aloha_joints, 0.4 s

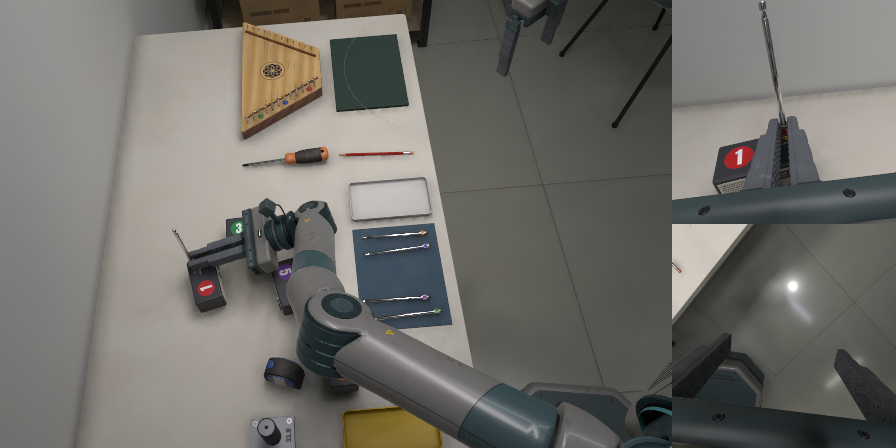R joints 98 39 -83 70 -88 103 -148, 721 -334 213, 0 0 -100, 0 -100 0, 128. L joints 88 24 -124 65 31 -87 -57, 854 453 69, 49 83 -26, 86 -50 0, 10. Torso joints 628. Camera 228 550 1126, 41 -30 -86, -64 -77 -4
[1.540, 0.415, -2.166, 1.127, 0.545, -1.526, -0.999, 0.08, 1.711, 0.673, -1.450, 1.227, -1.539, 1.802, -2.577, 1.00, 0.628]

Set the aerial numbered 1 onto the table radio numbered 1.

[1.569, 0.526, -2.188, 1.314, 0.405, -1.441, -0.983, 0.00, 1.713, 0.673, -1.450, 1.226, -1.538, 1.803, -2.577, 1.00, 0.627]
